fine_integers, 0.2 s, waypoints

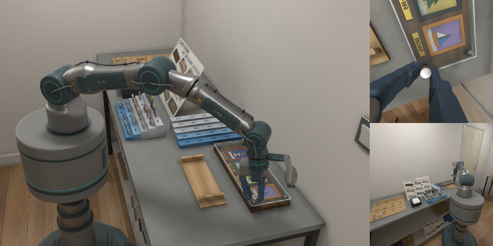R 700 -401 59, 12 -6 -99, 89 -44 14, 24. Base. Camera 278 -1373 974, 13 84 -52, 99 -14 3
70011,-40053,5855,25647,15962,1098,2432,0,0,0

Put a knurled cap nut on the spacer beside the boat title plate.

70033,-40036,5218,25659,15976,1225,2007,2,-1,-1
